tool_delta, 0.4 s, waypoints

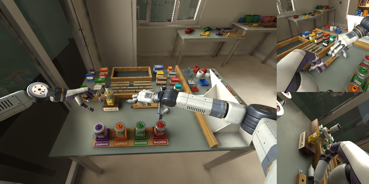R 14 551 439, -19 90 39, -92 -30 24, 61, tips 15 8 124, 24 84 125, 7 84 125, -10 42 56, -22 42 51. L -215 445 344, 60 77 -22, -51 16 -84, 46, tips 15 -17 124, 23 -77 125, 6 -77 125, -10 -40 66, -21 -39 60. Base. Camera 699, 0 72 70, 100 0 0

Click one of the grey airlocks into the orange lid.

R547565462484501518485t501512499i500495500m500494499r500500500l500500500 L492412540506534504499t500500500i500500500m500500500r500500500l500500500 B500500500
